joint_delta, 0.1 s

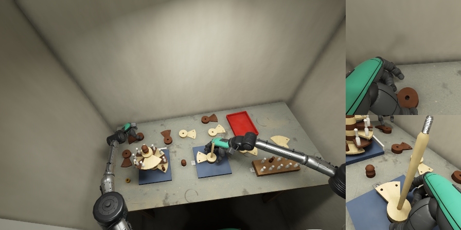R joints 75 42 -81 97 83 -44 26, 511 -4 903, -24 36 -90, 83 55 0, 41, tips 15 8 125, 15 85 126, 6 43 69, -10 42 60, -22 40 54. L joints 90 42 -101 40 114 -35 17, 723 386 905, 14 -40 -91, -94 -34 0, 40, tips 15 -9 125, 15 -85 126, 6 -43 74, -10 -40 66, -21 -39 60. Torso joints 259. Base. Camera 158 139 1741, 62 2 -79, -11 -99 -12

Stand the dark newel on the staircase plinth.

R521538523530528466489501t500500500i500501500m500501504r500499503l500500503 L501502498505498501504499t500499500i500500500m500500500r500500500l500500500 B500500500
